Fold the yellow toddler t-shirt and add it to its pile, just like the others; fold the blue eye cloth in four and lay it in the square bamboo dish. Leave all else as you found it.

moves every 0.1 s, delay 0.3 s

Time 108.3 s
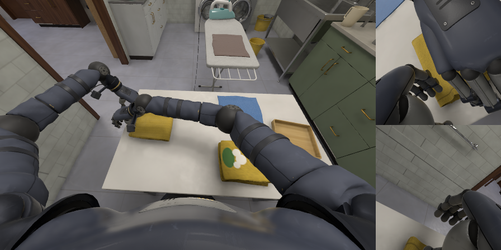C559 R426634329479598502403479516050t515514624i521579626m504579625r487580621l472582609e536587306 L426634356476597501403476506049t515485624i521421625m504421625r487421622l472419609e385576288 E500557

R522491495499504499500 L502496499
R524490494499504498500e524495506 L503496499500500501500
R526490494499505498500e525495505 L504496500
R528490493498506498500e526497503 L504495499
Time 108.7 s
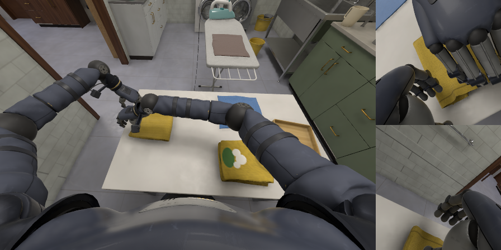C559 R434630327481598502404481521050t515514624i521579626m504579625r487580621l472582609e544587308 L427632355476597501403476506049t515485624i521421625m504421625r487421622l472419609e385574288 E500557

R529489493498506499500 L505495499t500498500r500501500l500501500
R531489493499506498500 L505495499t500499500i500501500m500501500
R533490492499506498500 L506495498i500500501
R534490492498506498500 L506495498500500501500i500501500
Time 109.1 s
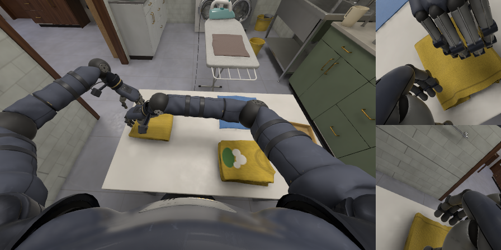C559 R445626324483599502406483529050t515514624i521579626m504579625r487580621l472582609e555586309 L428630355475597501403475506049t515485624i521421625m504421625r487421622l472419609e385573289 E500557

R536490492498507498500 L507495498t500499500
R538490493499508498500 L508496498
R540491494499509497500e533494495 L508496498l500501500
R542491496499510497500e533493493 L509496498501500501500m500501500
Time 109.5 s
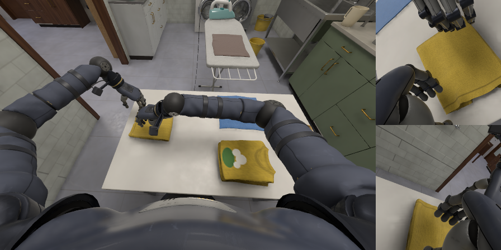C559 R460621321485599501409486538050t515514624i521579626m504579625r487580621l472582609e568586309 L431628355474597501404474506047t515484624i521422625m504422625r487421622l472419609e385573289 E500557

R543490498498511497500e535492491 L509497498r500501500
R545490500498511497500e536491489 L510498498i500501500
R547491503499511497500e537489487 L510498498i500500501
R548491505499511497500 L511499497500500501500t500495500i500502500m500501500
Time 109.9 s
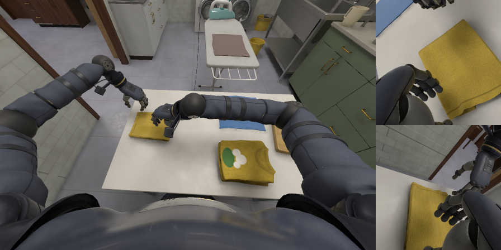C559 R477617318489599502415489551050t515514624i521579626m504579625r487580621l472582609e582584306 L435626354473596502404473505046t515484624i521422625m504422625r487421622l472420609e386573290 E500557

R549491505499511497500 L511499497t500499500i500501500r500501500l500501500
R549492506499511497500 L511499497500500502500
R549493508499511497500 L512500497
R549493509499511497500 L513500497500500502500
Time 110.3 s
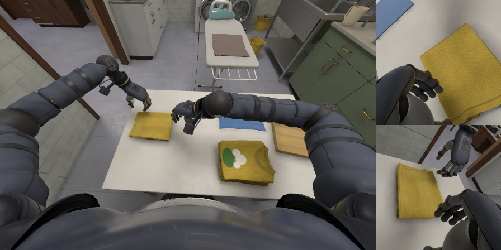C559 R498613319493600502424493565050t515514624i521579626m504579625r487580621l472582609e598580300 L439626353472596502404472505043t515481624i521424625m504423625r487422622l472420609e386573291 E500557

R550493509498511497500 L514500496500500502500
R549494509498511497500e531483471 L515500496500500502500
R547495508499510498500e527483470 L515500496500500502500t500499500i500501500r500501500l500501500
R546496508500510498500e526485468 L516500495500500502500m500501500
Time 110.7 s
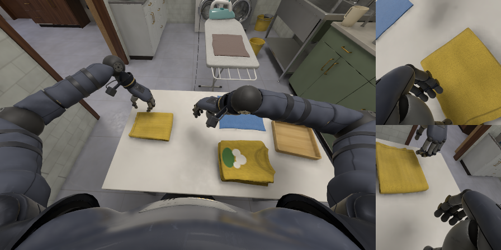C559 R519610323497600502436497577050t515514624i521579626m504579625r487580621l472582609e614575289 L444626352469595502405469505044t515482624i521424625m504424625r487423622l472421609e388573292 E500557

R546497508500509499500 L516500495500500502500
R545497509499508499500 L517500495500500502500
R543498509499507499500 L517500495500500502500
R542498510500507500500 L517501495500500502500
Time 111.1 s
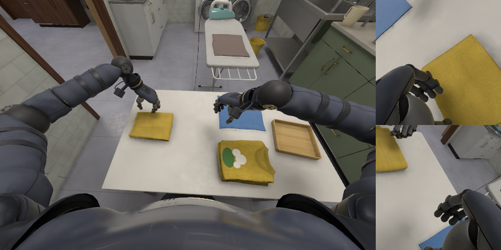C559 R540608326500600501449499586050t515514624i521579626m504579625r487580621l472582609e626568276 L451626349466594502406466505042t515482624i521425625m504424625r487424622l472422609e391573295 E500557

R541498510500507500500 L517501495500500502500
R540497510500507500500 L517501495500500502500
R538498511500506500500 L517501495r500501500
R537499511500506500500 L516501495500500501500
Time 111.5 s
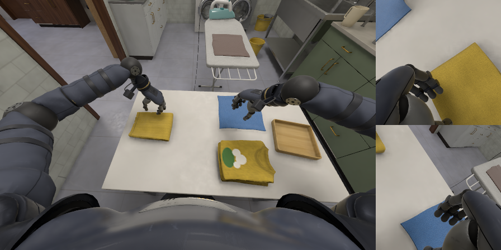C559 R559607330500600500458500591050t515514624i521579626m504579625r487580621l472582609e634563262 L458626347464593502407463505042t515482624i521425625m504425625r487424622l472422609e395574298 E500557

R535499510500506500500 L516501495500500502500e509498507
R533499510500505499500 L515501495
R531498510501505499500 L514500496500500501500l500501500
R528499510501505500500 L514501496500500501500t500495500i500503500m500501500
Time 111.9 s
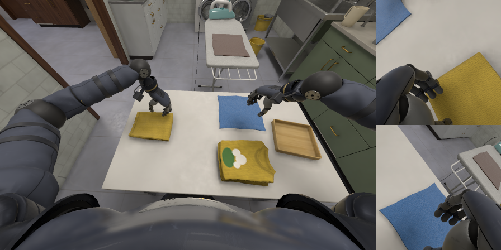C559 R575606334499600500467500594050t515514624i521579626m504579625r487580621l472582609e637559252 L465626345461592502408461505042t515482624i521425625m504425625r487425622l472422609e399574300 E500557

R526499509500505500500 L513501496500500502500t500501500i500501500m501500500
R523499508500504500500 L512501496t500501500m500501500
R521500507500503500500 L510500497
R519500506500503500500 L509500497
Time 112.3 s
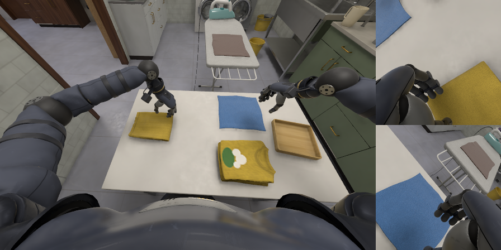C559 R588606338500600500474500597050t515514624i521579626m504579625r487580621l472582609e638557247 L471627343459591502409459505039t515479624i521426625m504425625r487425622l472423609e403574303 E500557

R516500505500503500500 L508500498500500501500
R509500503
L502500499
hold
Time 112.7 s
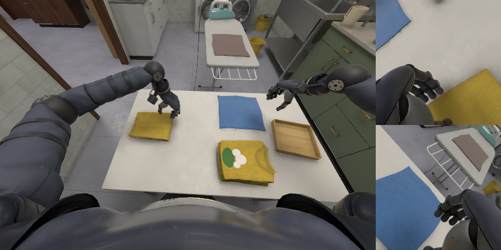C559 R597606341500600500479500598050t515514624i521579626m504579625r487580621l472582609e638557246 L475627342458591502409458505041t515481624i521426625m504426625r487425622l472423609e406575305 E500557

hold
L499500500
hold
L500501500t500499500
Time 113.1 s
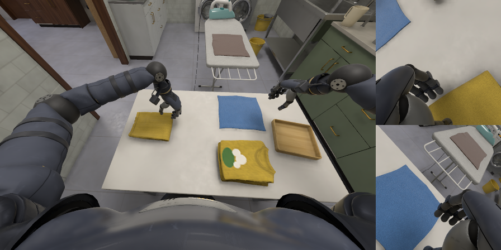C559 R599606342500600500480500598050t515514624i521579626m504579625r487580621l472582609e638557245 L476627342457590502410457505041t515481624i521426625m504426625r487425622l472423609e407575305 E500557

L501502499500500499500
L502504498t500497500i500502500m500501500r500501500l500501500
L502504497500501498500t500499500i500501500
L502505497500501498500t500498500i500502500r500501500
L501507497500501498500t500501500i500499500
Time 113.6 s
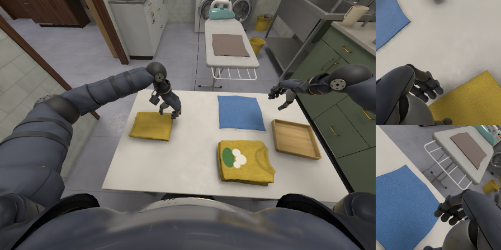C559 R599606342500600500480500598050t515514624i521579626m504579625r487580621l472582609e638557245 L476627342458591502409458505040t515481624i521426625m504426625r487425622l472423609e407575305 E500557

L501508497500501498500t500500501i501500500r500501500l501501500
L501508497500500497500t500500501i500499500
L501509497500500497500t500497500i500502500m500501500r500501500l500501500
L501510497499501497500t500499499i500501500l500501500
